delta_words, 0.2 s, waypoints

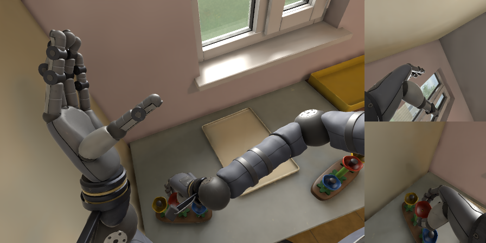R -129 654 198, -29 94 -18, -55 0 84, 44, tips 15 16 124, 24 76 125, 6 75 125, -10 42 56, -22 42 51. L -106 130 179, 66 -60 45, 75 55 -38, 96, tips 15 12 123, 21 -106 124, 4 -106 125, -13 -107 122, -28 -104 102. Camera 811, -13 78 61, 99 17 0

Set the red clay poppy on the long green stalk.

R down 2 away 1 close 14t501517497i499491498m500493498r500500500l501499501 L right 0 tipaway 0
